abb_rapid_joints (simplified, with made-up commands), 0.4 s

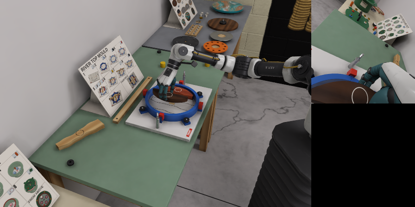R joints 27 60 75 84 -83 -51, 464 -541 132, 1 0 -100, 76 65 1, 47, tips 14 15 124, 24 75 125, 6 78 125, -10 43 56, -22 42 51. Torso joints 371. Base. Camera 762 566 970, -16 -77 -61, -98 21 -1
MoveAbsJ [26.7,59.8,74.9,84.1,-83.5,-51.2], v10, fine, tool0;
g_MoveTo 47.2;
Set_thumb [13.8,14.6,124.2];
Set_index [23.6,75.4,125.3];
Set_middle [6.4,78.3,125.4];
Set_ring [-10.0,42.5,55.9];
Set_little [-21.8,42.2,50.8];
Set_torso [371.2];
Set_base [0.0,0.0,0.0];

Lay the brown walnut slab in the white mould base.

MoveAbsJ [24.9,55.2,69.7,81.3,-80.6,-57.5], v200, fine, tool0;
g_MoveTo 32.2;
Set_thumb [16.8,41.6,118.2];
Set_index [22.4,62.1,122.6];
Set_middle [5.5,63.5,121.4];
Set_ring [-10.1,42.7,55.8];
Set_little [-21.1,41.5,51.4];
Set_base [-0.1,0.0,0.0];
